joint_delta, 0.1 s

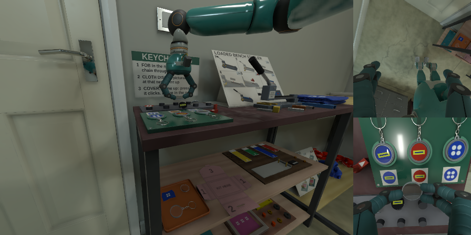R joints 90 97 -59 107 101 -89 -32, 465 -389 52, 1 -1 -100, 41 91 0, 31, tips 0 -25 129, 12 23 131, -12 22 130. L joints 158 86 -94 111 -50 105 -29, 373 231 271, 0 0 -100, 0 -100 0, 126, tips 0 75 145, 12 -74 147, -12 -74 147. Torso joints 399. Base. Head -46 15. Camera 163 -67 98, 67 -69 -25, -72 -70 0

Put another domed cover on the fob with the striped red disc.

R491532513607520517578485t500503498i500496499m500498499 B500500500 E501500
